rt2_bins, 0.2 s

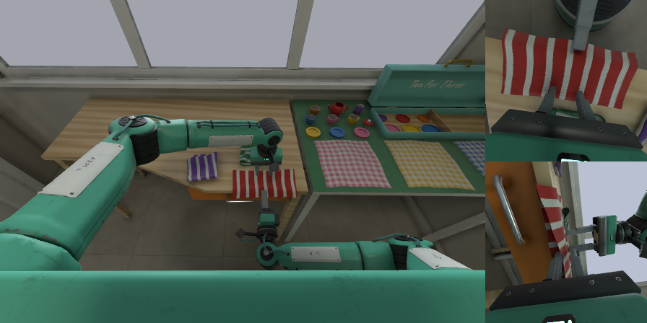R 474 -81 742, 100 0 1, -1 2 100, 17. L 569 -85 759, -4 0 -100, 0 100 0, 40. Base. Head 0 52. Camera 130 -1 1394, 61 0 -79, 0 -100 0

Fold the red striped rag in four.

0 130 127 128 128 128 128 224 128 128 128 128 128 128 162 128 128 128 128 128
